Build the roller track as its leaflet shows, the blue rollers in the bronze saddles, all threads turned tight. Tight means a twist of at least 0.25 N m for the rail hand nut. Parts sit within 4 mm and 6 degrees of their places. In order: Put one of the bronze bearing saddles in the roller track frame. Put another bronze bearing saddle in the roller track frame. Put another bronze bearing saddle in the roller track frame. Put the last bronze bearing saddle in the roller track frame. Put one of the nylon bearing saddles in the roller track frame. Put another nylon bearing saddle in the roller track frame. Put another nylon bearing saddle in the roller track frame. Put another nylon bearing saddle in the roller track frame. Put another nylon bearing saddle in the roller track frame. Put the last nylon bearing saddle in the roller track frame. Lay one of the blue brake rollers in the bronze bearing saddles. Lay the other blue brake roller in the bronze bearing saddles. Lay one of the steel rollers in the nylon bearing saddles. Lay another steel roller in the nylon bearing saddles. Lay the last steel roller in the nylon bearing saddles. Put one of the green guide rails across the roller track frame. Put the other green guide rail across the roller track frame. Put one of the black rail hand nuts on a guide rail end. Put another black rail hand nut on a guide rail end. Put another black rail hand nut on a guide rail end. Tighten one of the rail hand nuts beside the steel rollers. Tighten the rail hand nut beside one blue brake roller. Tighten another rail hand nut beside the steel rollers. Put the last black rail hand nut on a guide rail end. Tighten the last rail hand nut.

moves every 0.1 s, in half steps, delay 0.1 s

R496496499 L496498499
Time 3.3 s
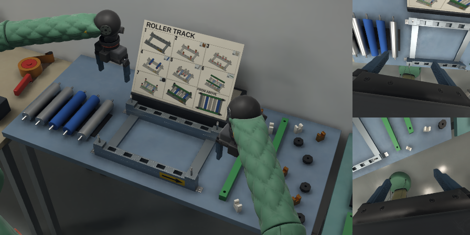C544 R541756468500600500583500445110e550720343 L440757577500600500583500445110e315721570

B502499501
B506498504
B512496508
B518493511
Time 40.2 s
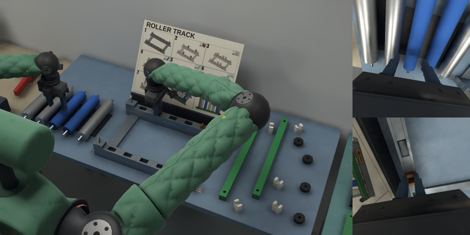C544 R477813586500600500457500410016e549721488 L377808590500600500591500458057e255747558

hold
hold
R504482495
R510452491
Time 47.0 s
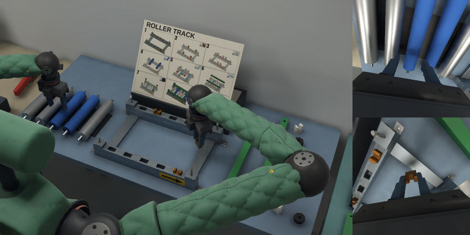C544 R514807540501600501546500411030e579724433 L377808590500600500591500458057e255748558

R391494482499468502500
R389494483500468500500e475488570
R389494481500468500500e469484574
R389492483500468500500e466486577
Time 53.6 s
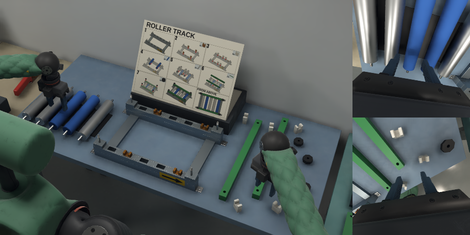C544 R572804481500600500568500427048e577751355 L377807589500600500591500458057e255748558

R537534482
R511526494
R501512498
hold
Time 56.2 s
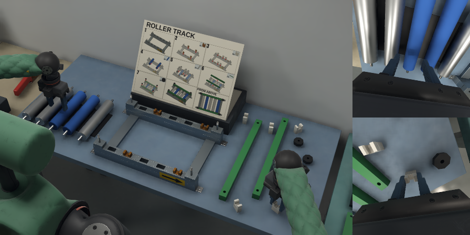C544 R582820478500600500567500426029e576754352 L377807589500600500591500458057e255748558

hold
R496490499
R494464500
R486434503500498500500
R463420512500496500500
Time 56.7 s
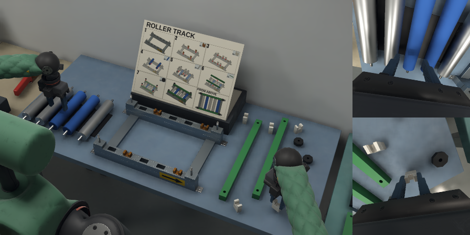C544 R581816478500600500567500426029e576754351 L378807589500600500591500458057e255748559

R438418523500492500500
R412438533500490500500
R400460537500490500500e518464558 Le507502503
R392472540500488500500
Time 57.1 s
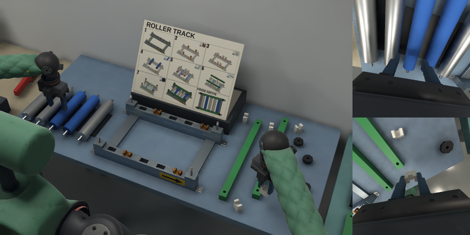C544 R567802483500600500571500430029e578751356 L377807589500600500591500458057e255748558

R388470540500486500500
R389474539499488502500
R393476538499488502500
R392476540499488502500e514448591
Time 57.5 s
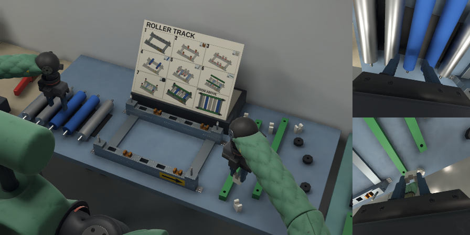C544 R545797492501600500577499436029e581743369 L377808589500600500591500458057e255748559

R391476539499488502500
R393474538502488501500
R392474540502488501500
R395476539500488500500e497446613
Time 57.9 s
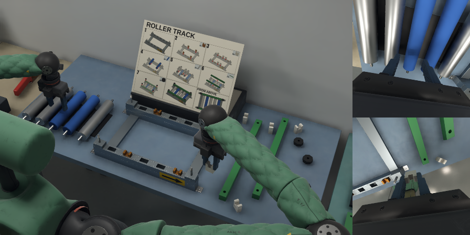C544 R522792500501600500582499443029e583733388 L377808590500600500591500458057e255748558

R392476540499488502500e490442620
R392476540501488503500e482444619
R393480538502488501500
R396498537500486500500
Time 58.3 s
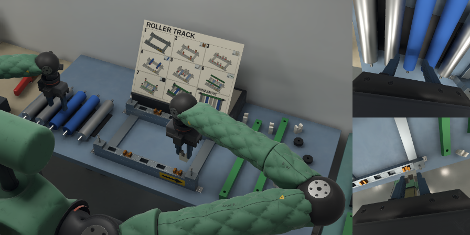C544 R500788509500600500587499451029e582722411 L377808590500600500591500458057e255747558

R405524534499488502500e473482620
R432556525501492503500e480504595
R463578513e489526567
R486576503e497534542
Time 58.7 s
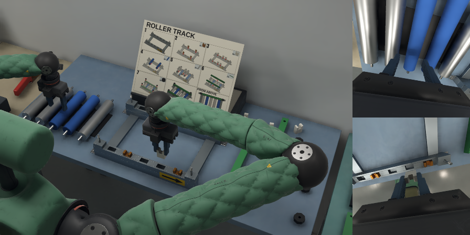C544 R482795516501600499590499457029e577716434 L377808590500600500591500458057e255748558

R499554497
R501528496
R501512496
hold
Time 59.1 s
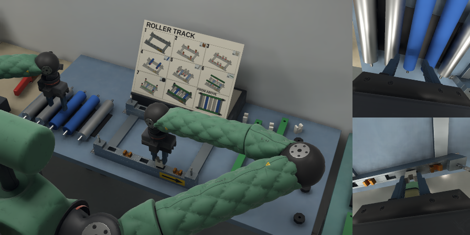C544 R481806517500600500590500457029e577722439 L377807589500600500591500458057e255748558

hold
hold
hold
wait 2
R504498495
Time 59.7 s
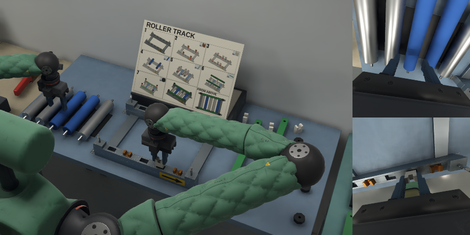C544 R481806517500600500590500457029e577722439 L377808590500600500591500458057e255748558

hold
hold
hold
R501500496
R501504496
